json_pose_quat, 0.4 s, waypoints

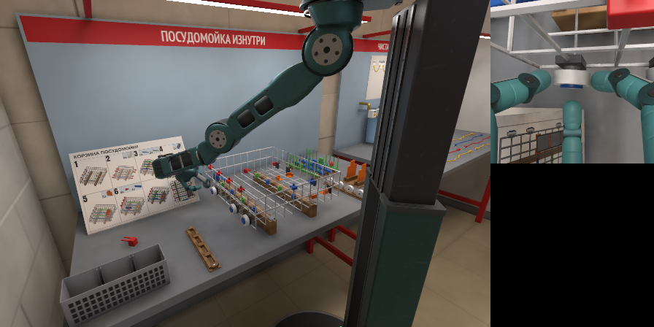R 545 -219 76, -26 -56 -78, -30 82 -49, 32, tips 0 -32 153, 25 14 153, -11 6 147. Base. Camera 111 631 505, 25 -91 -34, -97 -25 -4
{"arm": {"position": [0.545, -0.219, 0.076], "rotation": [0.172, 0.106, -0.938, 0.281], "gripper": 0.032, "thumb": [0.000, -0.032, 0.153], "index": [0.025, 0.014, 0.153], "middle": [-0.011, 0.006, 0.147]}, "base": [0.000, 0.000, 0.000]}

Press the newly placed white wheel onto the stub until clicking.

{"arm": {"position": [0.548, -0.214, 0.076], "rotation": [0.172, 0.106, -0.939, 0.280], "gripper": 0.045, "thumb": [0.000, -0.031, 0.153], "index": [0.028, 0.016, 0.152], "middle": [-0.026, 0.015, 0.152]}}
